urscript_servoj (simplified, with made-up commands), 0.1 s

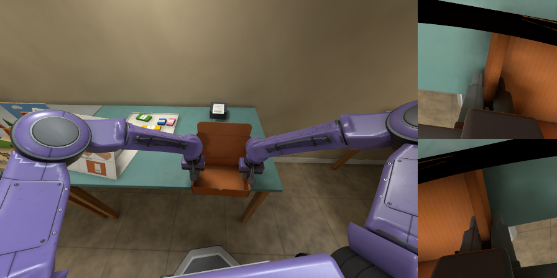R joints 131 39 27 120 -60 -56 84, 425 -221 44, 0 0 -100, -20 -98 0, 14. L joints 117 5 45 94 -42 -59 71, 470 15 43, 0 0 -100, -20 -98 0, 14. Torso joints 682. Base. Camera 130 -10 638, 68 -8 -72, -12 -99 0
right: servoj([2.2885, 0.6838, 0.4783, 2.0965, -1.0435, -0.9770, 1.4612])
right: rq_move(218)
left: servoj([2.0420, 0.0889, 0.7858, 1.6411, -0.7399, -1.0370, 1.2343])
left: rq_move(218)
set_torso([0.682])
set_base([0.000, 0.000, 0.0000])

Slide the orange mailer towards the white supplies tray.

right: servoj([2.2930, 0.6871, 0.4793, 2.0957, -1.0306, -0.9845, 1.4566])
right: rq_move(233)
left: servoj([2.0521, 0.0914, 0.7889, 1.6467, -0.7336, -1.0421, 1.2333])
left: rq_move(233)
set_base([0.000, 0.000, 0.0001])
